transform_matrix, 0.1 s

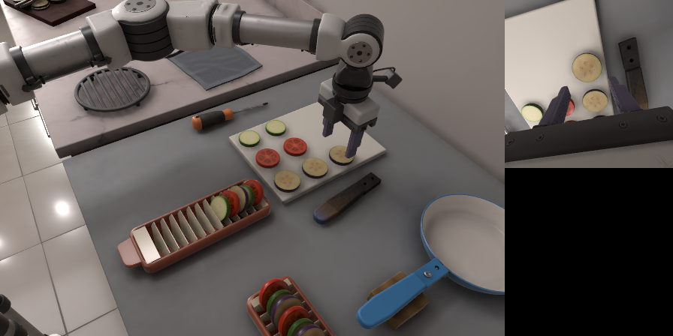R 748 -456 71, 5 -2 -100, -37 -93 0, 61. Base. Camera 186 -634 593, 55 38 -74, 60 -80 3
matrix: 0.929 -0.366 0.047 0.748 -0.365 -0.931 -0.023 -0.456 0.052 0.004 -0.999 0.071; gripper: 0.061
base: 0.000 0.000 0.000

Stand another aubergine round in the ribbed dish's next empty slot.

matrix: 0.931 -0.366 0.008 0.767 -0.366 -0.931 -0.003 -0.464 0.009 0.000 -1.000 0.067
